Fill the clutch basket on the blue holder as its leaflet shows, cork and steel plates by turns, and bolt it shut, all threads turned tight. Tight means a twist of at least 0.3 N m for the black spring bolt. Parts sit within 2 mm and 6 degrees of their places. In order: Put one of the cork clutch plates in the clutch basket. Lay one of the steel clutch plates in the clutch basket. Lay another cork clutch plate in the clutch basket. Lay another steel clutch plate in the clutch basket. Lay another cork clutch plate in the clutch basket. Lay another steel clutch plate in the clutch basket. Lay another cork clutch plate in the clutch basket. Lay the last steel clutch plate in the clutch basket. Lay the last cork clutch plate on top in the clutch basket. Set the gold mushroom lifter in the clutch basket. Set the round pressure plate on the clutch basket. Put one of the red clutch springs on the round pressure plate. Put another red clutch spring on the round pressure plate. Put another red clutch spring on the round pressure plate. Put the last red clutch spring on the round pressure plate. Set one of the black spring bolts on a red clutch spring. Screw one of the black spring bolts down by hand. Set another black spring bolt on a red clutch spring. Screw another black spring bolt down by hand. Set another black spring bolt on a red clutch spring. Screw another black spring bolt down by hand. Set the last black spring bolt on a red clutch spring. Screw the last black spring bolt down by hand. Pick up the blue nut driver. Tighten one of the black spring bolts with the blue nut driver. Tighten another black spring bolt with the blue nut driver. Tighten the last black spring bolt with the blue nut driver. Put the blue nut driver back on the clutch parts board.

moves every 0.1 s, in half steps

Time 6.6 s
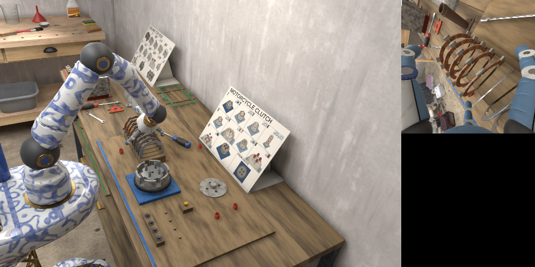C534 R447702553466570563534572439142t500406639i581547640m419547640e429595481

hold
R497502503
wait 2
Ri492495504m508495504
hold
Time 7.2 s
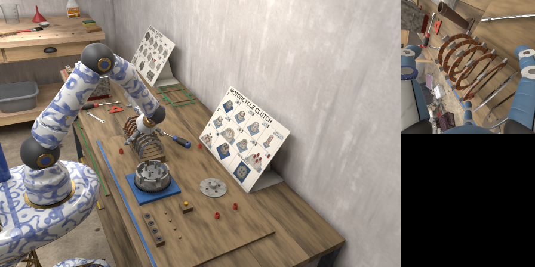C534 R447704554466570563534572439142t500406639i580546640m420546640e429596482

Ri492495504m508495504
Ri492495504m509495504
Ri491495503m509495503
Ri491495503m509495503
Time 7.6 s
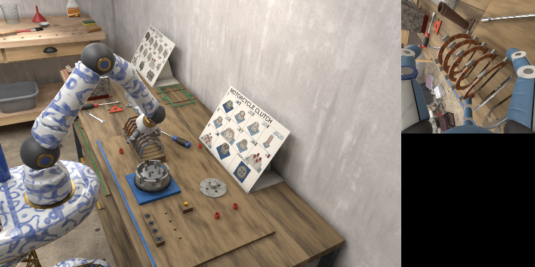C534 R447704554466570563534572439142t500406639i570540645m430540645e429596482

Ri491495503m509495503
Ri490497503m509496503
hold
Rm509497503
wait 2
R500476500
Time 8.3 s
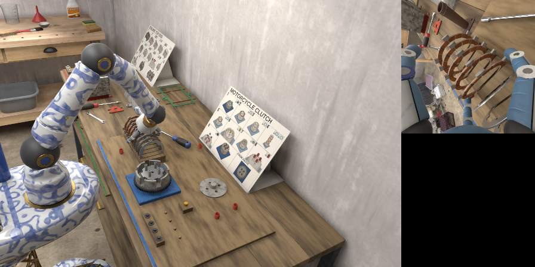C534 R447704554466570563534572439142t500406639i569538645m430539645e429596482

R500450500
R498426500499498498500
R499414498495496495500
R501404494490492491500
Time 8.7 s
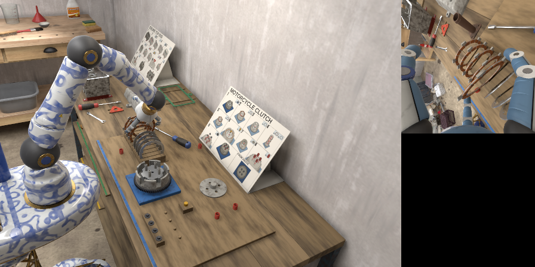C534 R446688554467572561537569438142t500406639i569538645m430538645e421589478

R504404485487488488500
R513432458482482483500
R525466428478480480500
R531492411476478479500
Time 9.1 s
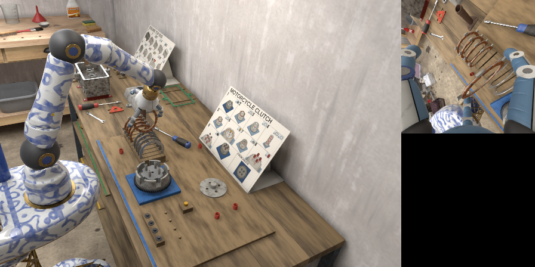C534 R449676545469582549551557435142t500406639i569538645m430538645e412584472

R531506403474478479500
R530514398474478479500
R528520398476478479500
R527522395476478479500
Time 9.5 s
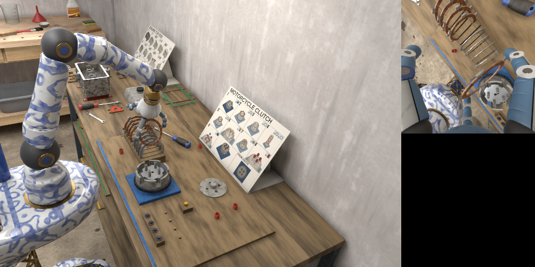C534 R456679521478593528570535437142t500406639i569538645m430538645e409582467

R525524395476478479500
R525526395476478479500
R523526396478480480500
R521522412482484483500
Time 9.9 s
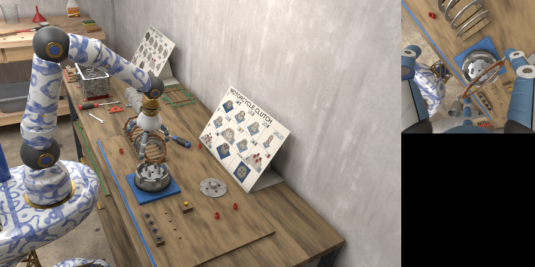C534 R461684499489599511582515445142t500406639i569538645m430538645e406580463

R514518431485486488500
R508512463489492493500
R503504486
hold
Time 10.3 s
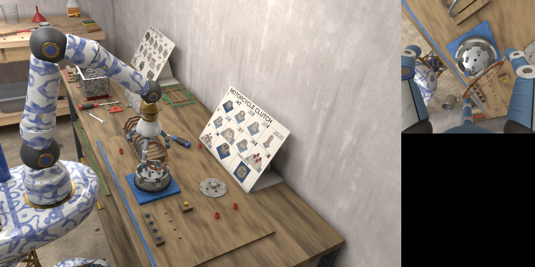C534 R463686492493600505585509448142t500406639i569538645m430538645e404579461

hold
R490510508498500500500
R480518515
R477522517
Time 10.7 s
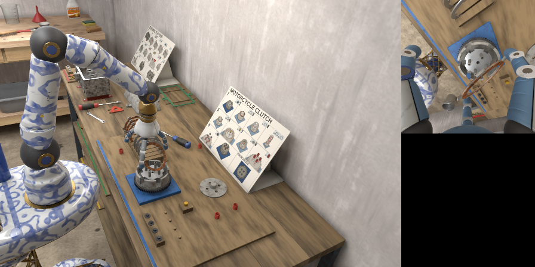C534 R461688493493600504585508448142t500406639i569538645m430538645e404580462

R480522513501500502500
R483522510506500508500
R483520510511500515500
R488522507512500518500
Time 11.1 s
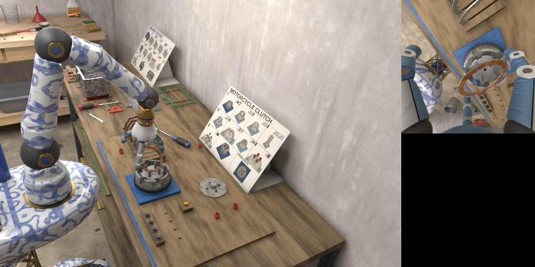C534 R456693496486599509584517448142t500406639i569538645m430538645e406580463

R493526504510500517500
R495524503509500515500
R498520501508500510500
R500516500497500495500
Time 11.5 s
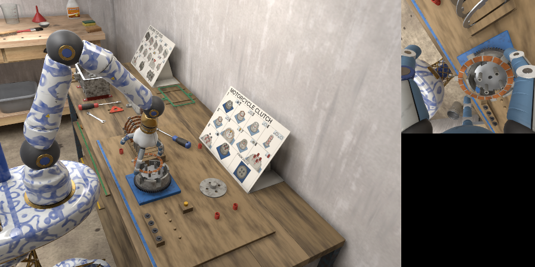C534 R455698497478596514582526449142t500406639i569538645m430538645e413583466

R502514499485500478500
R509512496480500466500
R517510492482500466500
R517512492489500479500
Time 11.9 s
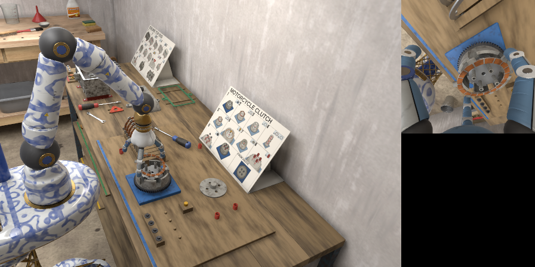C534 R458701495498600501585502448142t500406639i569538645m430537645e408581467

R509512496
R504508499
hold
R500500500
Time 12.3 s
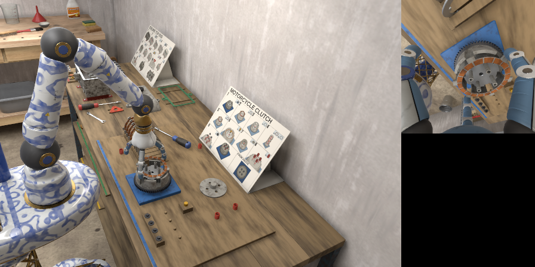C534 R459703495500600500585500447142t500406639i569538645m430537645e408582468

hold
R499502498499500498500
R499512498490498489500
R496522499484496483500
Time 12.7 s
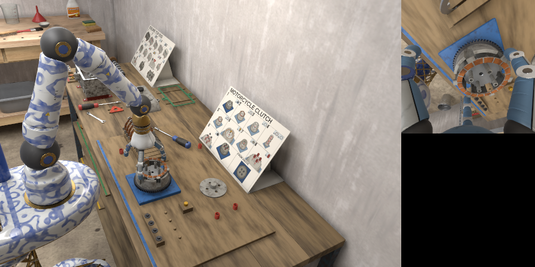C534 R459704494505600496585494448142t500406639i569538645m430537645e408582468

R498526501489498487500
R500524500
R500532498
R500542500
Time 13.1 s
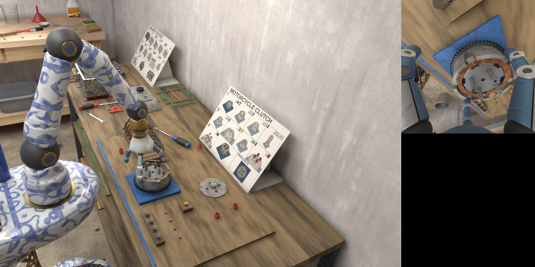C534 R459711494509599493585489449142t500406639i569538645m430537645e409583473

R500538502
R500526500
R498512500
R498504500
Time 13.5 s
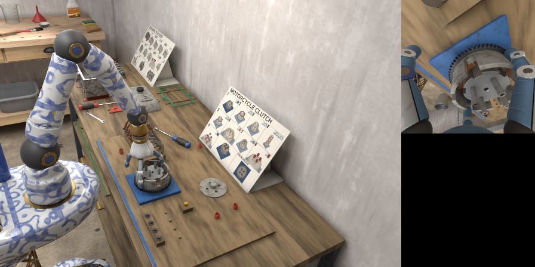C534 R459715494509599493585488449142t500406639i569539645m430538645e413586477

hold
hold
Ri495499502m504499502
Ri500500501m500500501
Rt500499499i501500500m499500500
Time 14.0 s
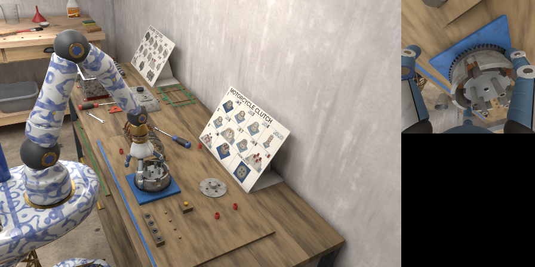C534 R459716494509599493585488449142t500406639i571540645m429539645e413586477

Rt500498499i501500500m499500500
Rt500497498i501500500m499500500
Rt500497497i502501500m498501500
Rt500499499i507504498m493505497
Rt500503503i506504498m493505497
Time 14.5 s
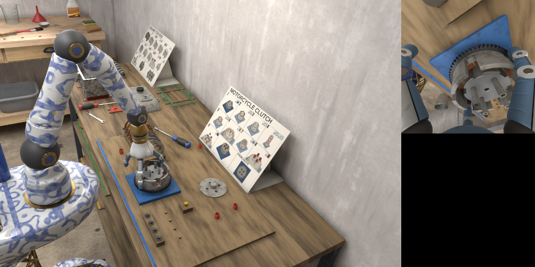C534 R459716494509599493585489449142t500403636i575542644m426541644e413586477

Rt500506505m495505497
Rt500508506i500501500m500501500
Ri498499501
Ri497499501m502499501
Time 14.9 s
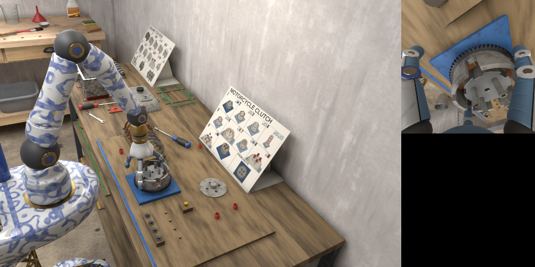C534 R459716494509599493585489449142t500410642i579545642m422545643e413586477

R500486500
R500462500t500501500
R500438500
R500424502
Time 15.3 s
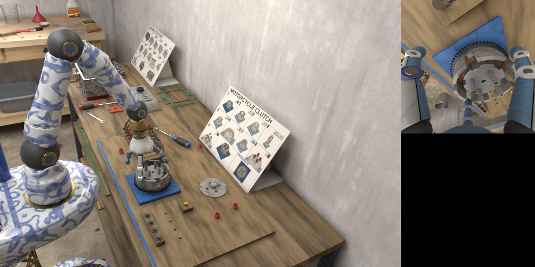C534 R459709494509599493585489449142t500412643i576544643m423544643e409583473

R502426507501502504500
R504438517507506512500
R506456524513512520500
R510474525516514525500
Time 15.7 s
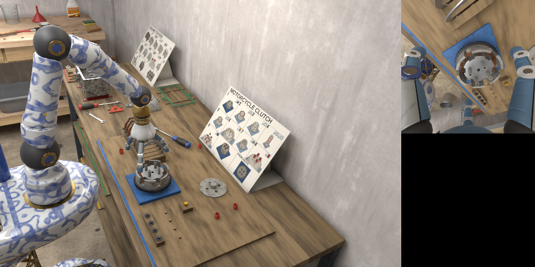C534 R459695498501600498583498445142t500412643i576544643m423544643e405580466

R510486523520516528500
R511492521520516528500
R511494519520516528500
R511496521522518528500
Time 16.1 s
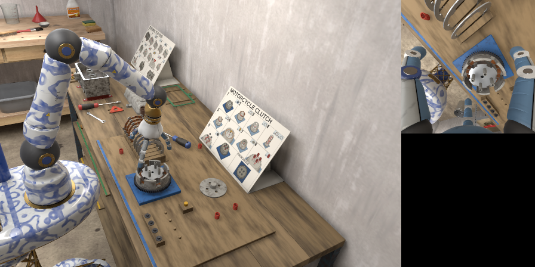C534 R461693503482598513575522437142t500412643i576544643m423544643e412583468

R511496521522518528500
R510496519520516528500
R510496517520516528500
R512496518522518526500
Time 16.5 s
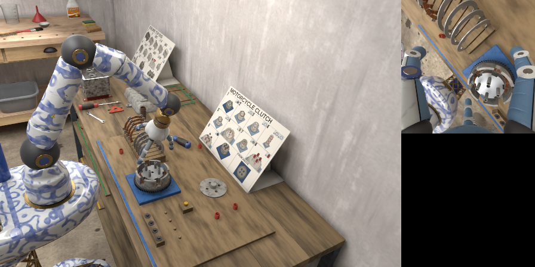C534 R463692508466589530560545434142t500412643i576544643m423544643e422587470

R512498518522518526500
R512498518522516528500
R512498518520516528500
R512500516520518528500
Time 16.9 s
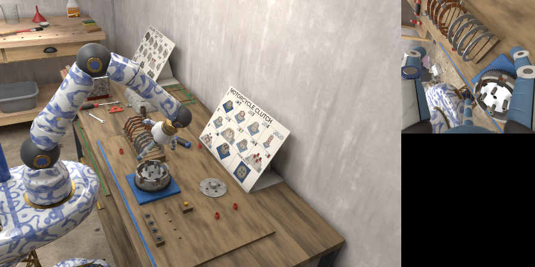C534 R465691512455577546543563436142t500412643i576544643m423544643e432592469

R511500515522518528500
R511502515522516528500
R510506517520516528500e543536501
R510510519520518526500
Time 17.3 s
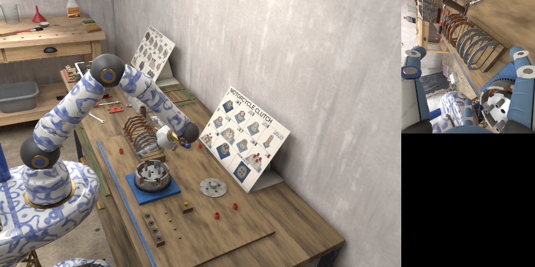C534 R467691516448557564518580443142t500412643i576544643m423544643e441599468

R505522522520516526500
R497540526517514523500
R490552532511510515500
R481556534
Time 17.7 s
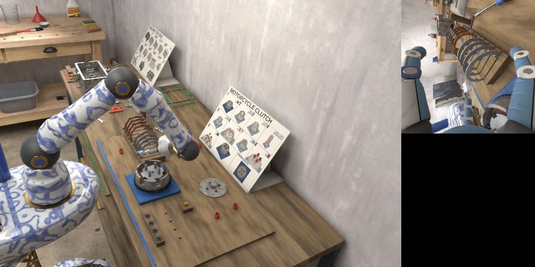C534 R467697522447540575499588452142t500412643i576544643m423544643e450609469

R477546531502502500500
R478530527
R484514521
hold
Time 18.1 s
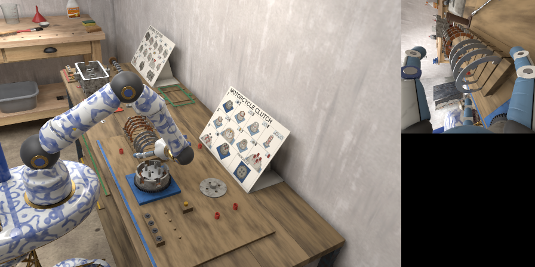C534 R463704528447539575498588453142t500412643i576544643m423544643e452612472

R498500501
hold
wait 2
R500498502
hold
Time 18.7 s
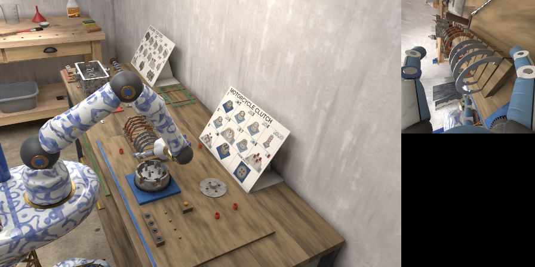C534 R463705528447539575499588453142t500412643i576544643m423544643e452612472

hold
hold
Ri495497502m503498502
Ri495497503m505497503
Ri495497503m505497503
